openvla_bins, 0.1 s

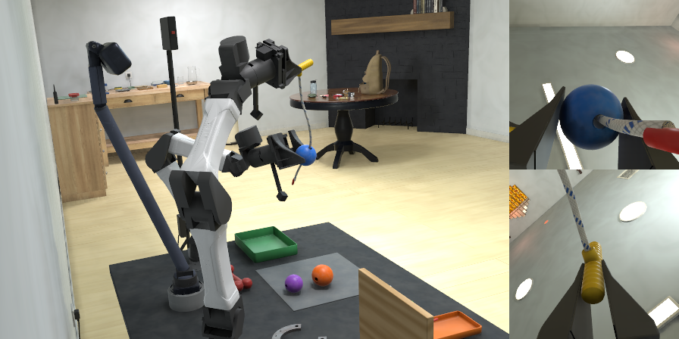R 99 -244 1358, 75 -44 48, -66 -47 59, 17. L 150 -29 1557, 72 -20 -66, 63 -20 75, 59. Camera 704, -6 -97 -24

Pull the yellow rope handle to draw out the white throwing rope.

124 124 117 125 133 119 23 130 138 130 130 128 131 166
